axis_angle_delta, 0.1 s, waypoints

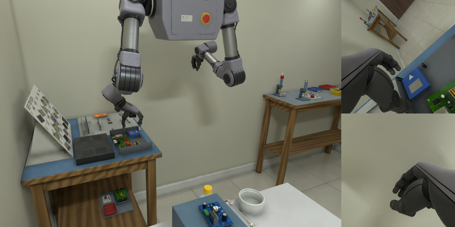R 439 -317 292, 34 -14 -93, 94 10 33, 14, tips 15 32 124, 22 62 125, 5 62 126, -11 41 66, -27 38 59. L 170 218 62, 22 1 -98, -4 100 0, 69, tips 15 -5 124, 24 -89 125, 5 -89 125, -11 -40 66, -27 -37 60. Base. Camera -1020 515 566, 86 -38 -34, -40 -92 1

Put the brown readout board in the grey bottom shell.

right position: 0.1 0.0 -0.1; rotation: 0.22 -0.21 -0.95 0.6; gripper: 1.5; thumb: 0.0 0.0 0.1; index: 0.0 0.0 0.0; middle: 0.0 0.0 0.0; ring: 0.0 0.0 0.0; little: 0.1 0.0 -0.1
left position: 3.6 2.9 1.6; rotation: 0.43 -0.90 0.00 4.6; gripper: 7.0; thumb: 0.0 0.0 0.0; index: 0.0 0.0 0.0; middle: 0.0 0.0 0.0; ring: 0.0 0.0 0.0; little: 0.0 0.0 0.0
base: 0.0 0.0 0.0
